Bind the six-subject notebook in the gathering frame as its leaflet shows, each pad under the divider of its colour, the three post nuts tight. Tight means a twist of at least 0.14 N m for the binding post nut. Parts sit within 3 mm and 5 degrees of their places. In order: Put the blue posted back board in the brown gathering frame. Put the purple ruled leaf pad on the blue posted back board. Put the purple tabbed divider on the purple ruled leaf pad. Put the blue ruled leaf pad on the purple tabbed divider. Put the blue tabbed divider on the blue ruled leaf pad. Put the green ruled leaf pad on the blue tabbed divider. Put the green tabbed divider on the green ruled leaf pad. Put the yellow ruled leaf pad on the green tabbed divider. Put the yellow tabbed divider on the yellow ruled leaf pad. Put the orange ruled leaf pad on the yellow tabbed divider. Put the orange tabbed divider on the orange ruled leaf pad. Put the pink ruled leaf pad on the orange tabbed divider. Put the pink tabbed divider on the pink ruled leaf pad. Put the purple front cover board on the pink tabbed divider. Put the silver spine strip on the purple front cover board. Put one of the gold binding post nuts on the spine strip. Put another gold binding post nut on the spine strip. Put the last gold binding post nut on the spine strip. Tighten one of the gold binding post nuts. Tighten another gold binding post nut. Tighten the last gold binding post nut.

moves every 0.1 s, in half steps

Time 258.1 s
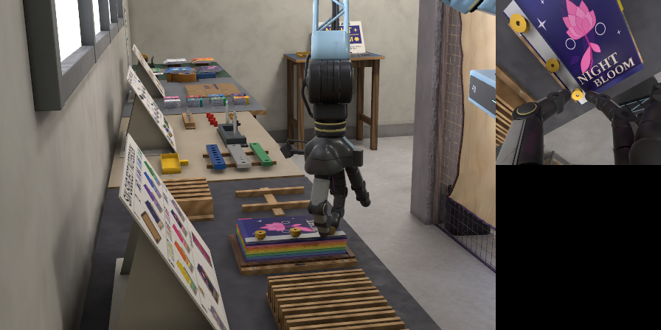C515 R535609555500600500549500587025t500475676i530625657m500523678r470622659e555460636

hold
hold
Rt500503500m500496500r500503497
Rt500504500m500494500
Rt500504500
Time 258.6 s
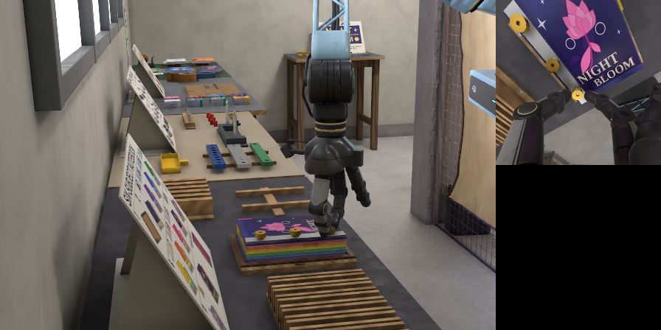C515 R535609555500600500549500587020t500476676i530625657m500520678r470621660e555460636

Rt500504500m500494499
Rt500499500m500499499
Rt500507497i500498502m500488495r500502498
Rt500515494i500494505m500476489r500498501
Rt500521491i500493506m500468484r500495504
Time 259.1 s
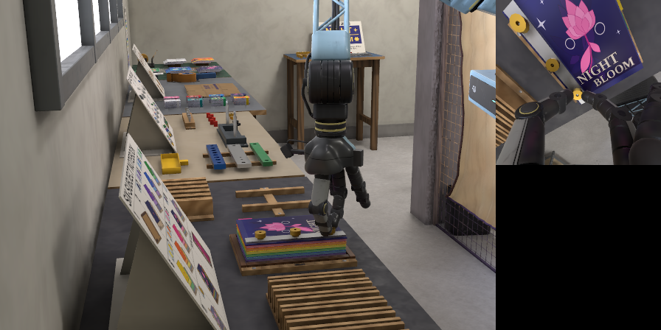C515 R535609555500600500549500587012t500480675i530621660m500515677r470617663e555460636

Ri500493506r500493505
Rt500514495i500492506m500478490r500496503
R499506497498500499500i500492506m500480490r500498501
Rt500509496i500493505m500479489r500501499
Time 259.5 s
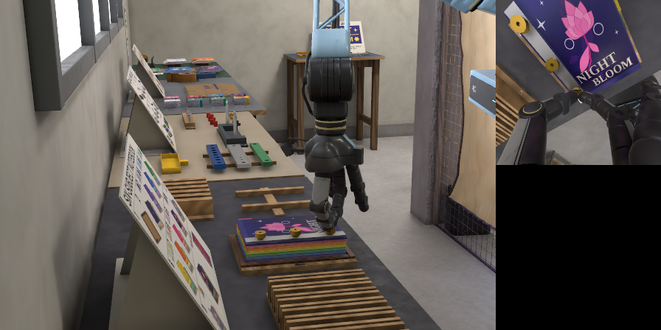C515 R536608555500600500549500587000t500487672i530612667m500510675r470607671e555460636

R501506498t500510496i500492505m500477489
Rt500511495m500477488r500503498
Ri500494503m500476487r500503498
Ri500494503
R501502496500502500500i500494503
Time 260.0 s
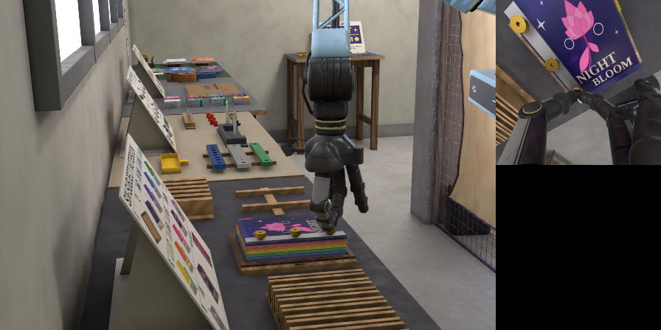C515 R536608555500600500549500587000t500487673i530603672m500510675r470606672e555460637

R501500496500508500500i500493503r500502498
R501500496500518500500
R502502497500536500500i500495502
R502502497500556500500
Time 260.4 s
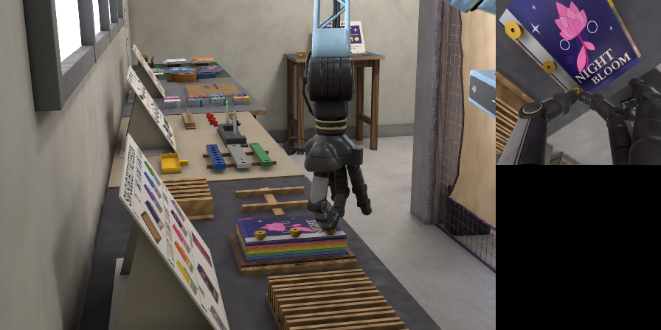C515 R536608555500600500560500580000t500487673i530596675m500510675r470602674e556458635

R501504496500572500500
R501504496500586500500
R501506496500594500500
R501506496501598498500
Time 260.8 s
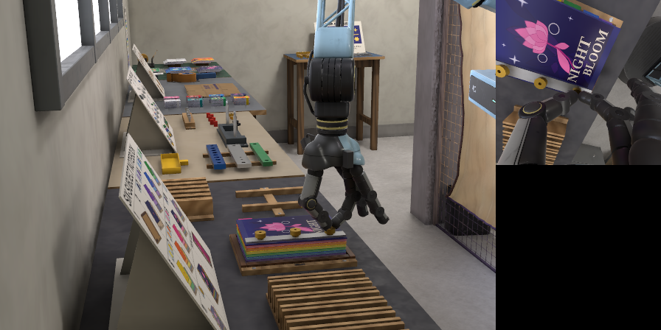C515 R536608555500600500594500534000t500487673i530595676m500510675r470602674e560452627

R499506497501600498500
R499506497501600498500
R499506497500602500500
R498506499500606500500
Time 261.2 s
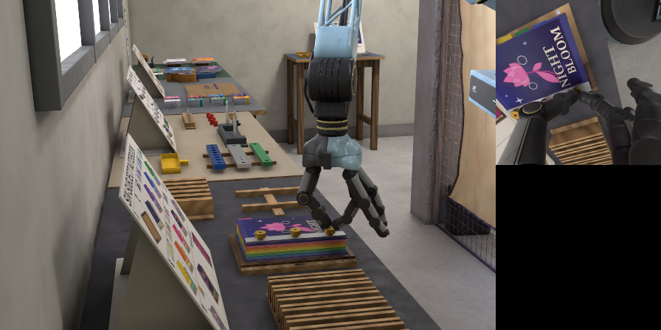C515 R536608554500600499594500465000t500487672i530595676m500510675r470602674e565447618

R498506499501608498500
R497506501501608498500
R497506501501610498500
R499506502501612498500
